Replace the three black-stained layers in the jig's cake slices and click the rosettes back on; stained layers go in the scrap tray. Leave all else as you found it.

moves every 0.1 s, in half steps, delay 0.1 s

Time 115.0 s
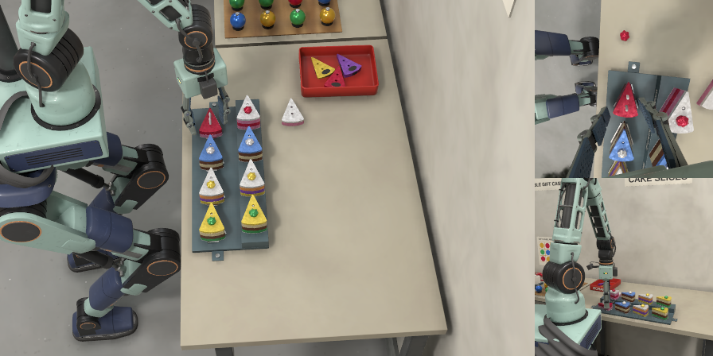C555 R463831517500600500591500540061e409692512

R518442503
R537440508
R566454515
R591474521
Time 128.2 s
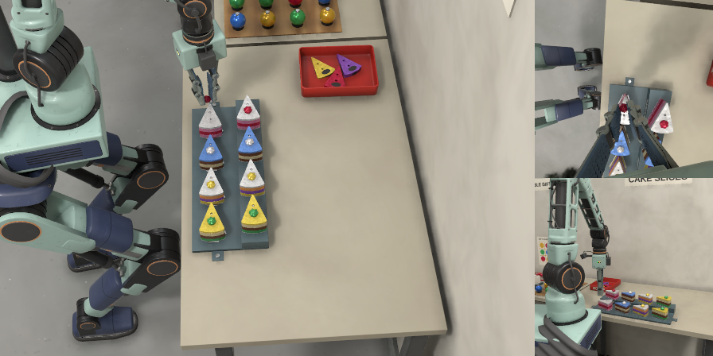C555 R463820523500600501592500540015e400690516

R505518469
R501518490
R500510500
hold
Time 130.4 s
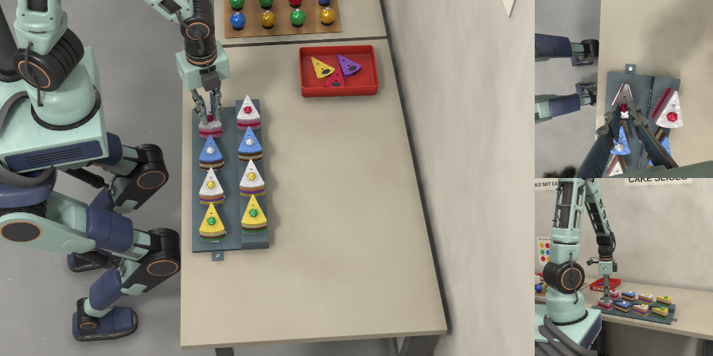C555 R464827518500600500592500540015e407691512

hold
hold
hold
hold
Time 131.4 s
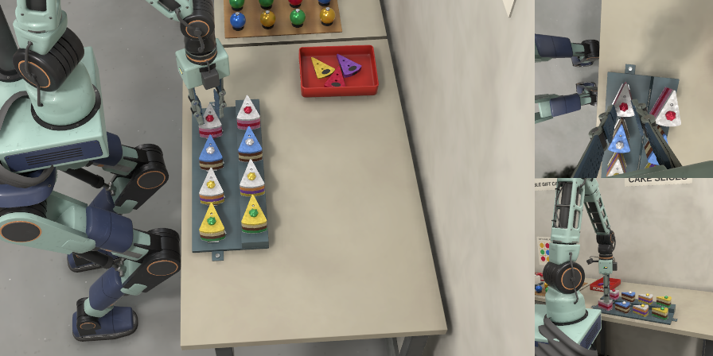C555 R464825518500600500592500540033e405691513

R501434502500500500535
R500422500
R500420500500500500528
R500422500
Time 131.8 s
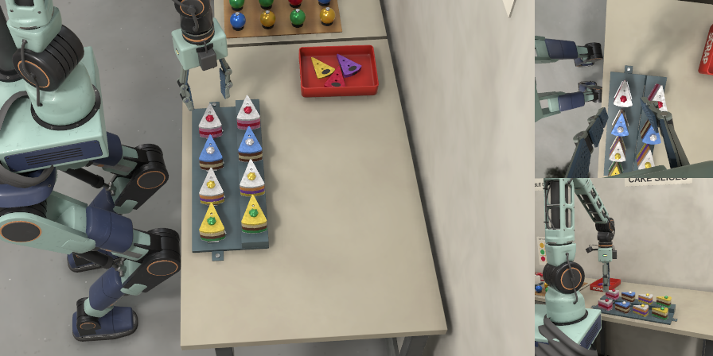C555 R464810518500600500592500540073e394689518

R500430500
R501458497
R502488499
R502500499e504500491
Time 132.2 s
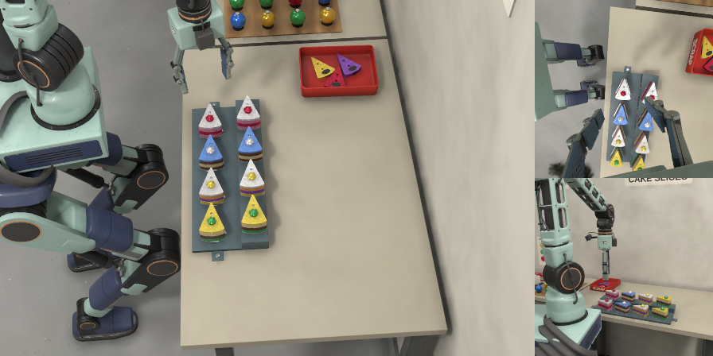C555 R464798518500600500592500540084e385689521

Re504500486
hold
R500494500500500500506e497500490
R500482500e491500489
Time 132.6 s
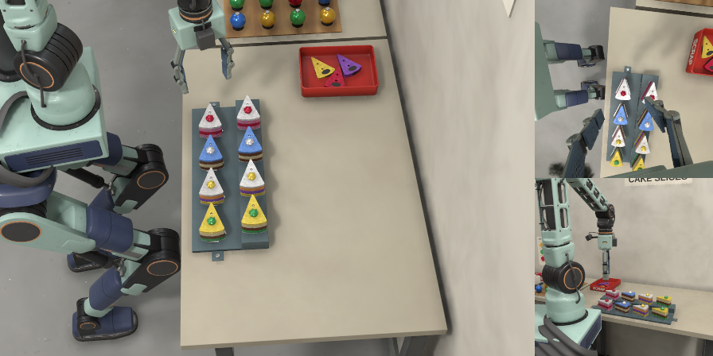C555 R465798518500600500592500540084e386689520

R500476500
hold
hold
hold
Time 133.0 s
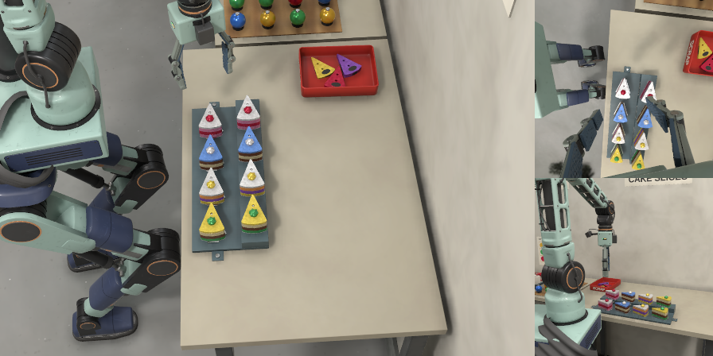C555 R465794518500600500592500540090e384689518

hold
hold
hold
hold
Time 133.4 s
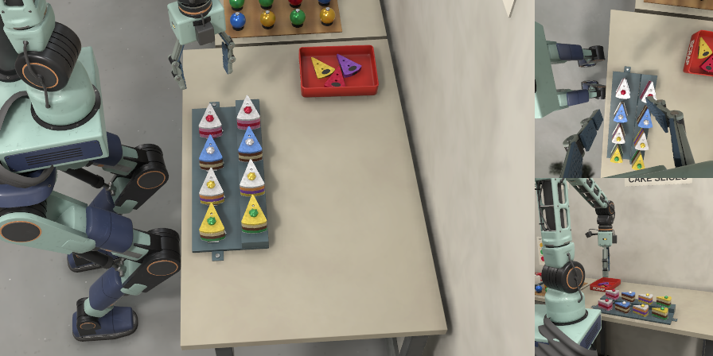C555 R465794518500600500592500540090e384689518

hold
hold
hold
hold
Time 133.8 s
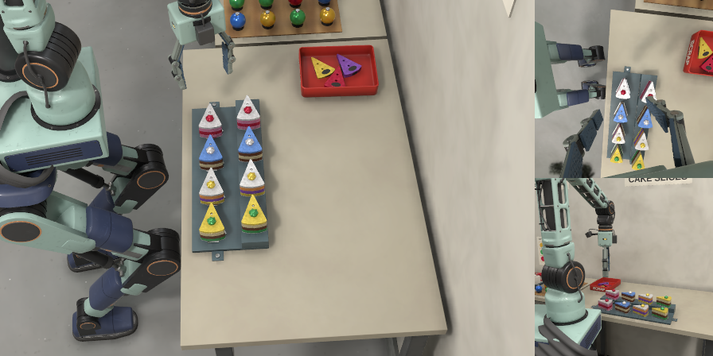C555 R465794518500600500592500540090e384689518

done
